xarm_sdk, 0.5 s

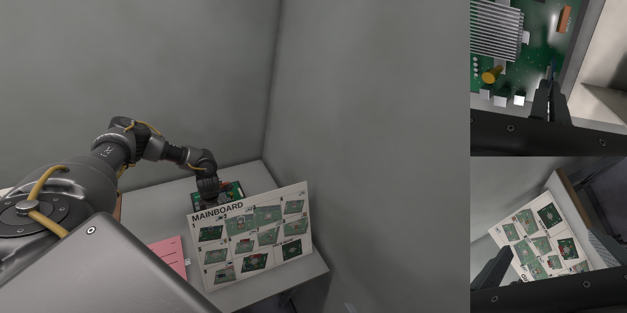R 328 -127 980, 67 53 -51, -51 -16 -84, 110. L 436 378 864, 0 -1 -100, -60 -80 1, 4. Base. Head 34 43. Camera 119 47 1624, 60 41 -69, 57 -82 0
right.set_servo_cartesian([327.5, -127.2, 980.0, -121.2, 9.5, -57.2])
right.set_gripper_position(850)
left.set_servo_cartesian([436.1, 377.6, 863.9, 179.7, -0.1, -36.7])
left.set_gripper_position(35)
base.move(0.0, 0.0, 0.0)
head.move(34.5, 43.5)

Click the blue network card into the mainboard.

right.set_servo_cartesian([327.1, -127.5, 979.8, -121.2, 9.5, -57.2])
left.set_servo_cartesian([435.9, 378.2, 869.8, 179.7, -0.1, -36.7])
left.set_gripper_position(151)
base.move(0.1, 0.1, 0.0)
